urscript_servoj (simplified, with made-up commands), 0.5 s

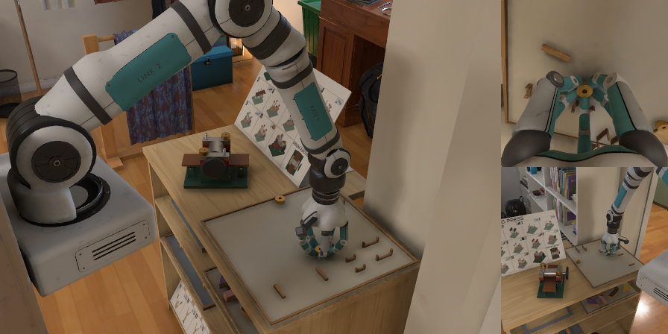R joints 14 54 101 0 25 -64, 563 -126 26, 0 0 -100, 65 76 0, 25, tips 0 -20 146, 19 -6 147, 12 17 147, -12 16 147, -19 -6 147. Torso joints 742. Base. Camera -127 -704 842, 53 64 -55, 77 -64 -1
servoj([0.2462, 0.9374, 1.7603, -0.0034, 0.4406, -1.1093])
rq_move(215)
set_thumb([0.000, -0.020, 0.146])
set_index([0.019, -0.006, 0.147])
set_middle([0.012, 0.017, 0.147])
set_ring([-0.012, 0.016, 0.147])
set_little([-0.019, -0.006, 0.147])
set_torso([0.742])
set_base([0.000, 0.000, 0.0000])

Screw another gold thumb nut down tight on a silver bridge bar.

servoj([0.2466, 0.9341, 1.7619, -0.0032, 0.4425, -1.1099])
rq_move(246)
set_thumb([0.000, -0.007, 0.140])
set_index([0.000, 0.000, 0.136])
set_middle([0.001, 0.000, 0.136])
set_ring([0.001, -0.001, 0.136])
set_little([0.000, 0.000, 0.136])
set_base([0.000, 0.000, -0.0001])
